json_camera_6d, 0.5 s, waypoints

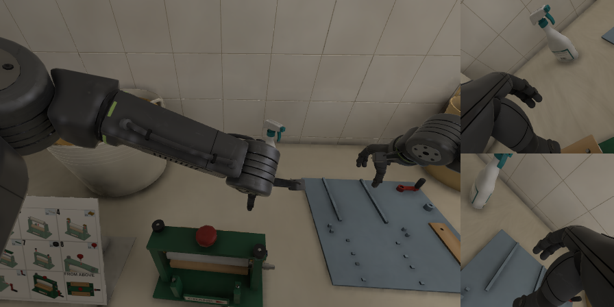R 366 52 541, 6 78 63, 7 -63 77, 62, tips 12 2 104, 20 76 106, 5 76 105, -8 34 56, -18 33 50. L 43 97 487, 0 77 63, 3 63 -77, 55, tips 12 -5 105, 20 -73 106, 6 -73 106, -8 -34 55, -18 -33 50. Base. Camera 665, 0 -77 -63
{"right": {"position": [0.366, 0.052, 0.541], "rotation": [-0.996, 0.004, 0.089, 0.067, -0.629, 0.774], "gripper": 0.062, "thumb": [0.012, 0.002, 0.104], "index": [0.020, 0.076, 0.106], "middle": [0.005, 0.076, 0.105], "ring": [-0.008, 0.034, 0.056], "little": [-0.018, 0.033, 0.050]}, "left": {"position": [0.043, 0.097, 0.487], "rotation": [0.999, -0.023, 0.025, 0.033, 0.632, -0.774], "gripper": 0.055, "thumb": [0.012, -0.005, 0.105], "index": [0.020, -0.073, 0.106], "middle": [0.006, -0.073, 0.106], "ring": [-0.008, -0.034, 0.055], "little": [-0.018, -0.033, 0.050]}, "base": [0.000, 0.000, 0.000]}

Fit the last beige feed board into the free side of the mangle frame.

{"right": {"position": [0.364, 0.051, 0.541], "rotation": [-0.996, 0.005, 0.089, 0.066, -0.630, 0.774], "gripper": 0.062, "thumb": [0.012, 0.002, 0.104], "index": [0.020, 0.076, 0.106], "middle": [0.005, 0.077, 0.105], "ring": [-0.008, 0.034, 0.055], "little": [-0.017, 0.033, 0.050]}, "left": {"position": [0.042, 0.097, 0.487], "rotation": [0.999, -0.024, 0.024, 0.034, 0.632, -0.774], "gripper": 0.055, "thumb": [0.012, -0.005, 0.105], "index": [0.020, -0.073, 0.106], "middle": [0.006, -0.073, 0.106], "ring": [-0.008, -0.034, 0.055], "little": [-0.018, -0.033, 0.050]}, "base": [-0.008, -0.063, 0.053]}
